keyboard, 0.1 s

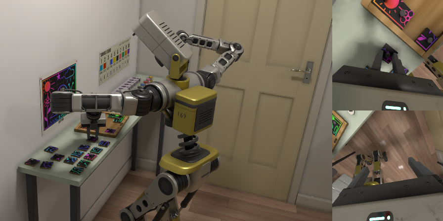R 119 648 1997, 0 100 0, 65 0 76, 110. L -276 878 1678, -7 97 25, 97 0 25, 26. Base. Camera 904, 3 39 92, 100 -9 0

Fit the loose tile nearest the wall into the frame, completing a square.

L> r4
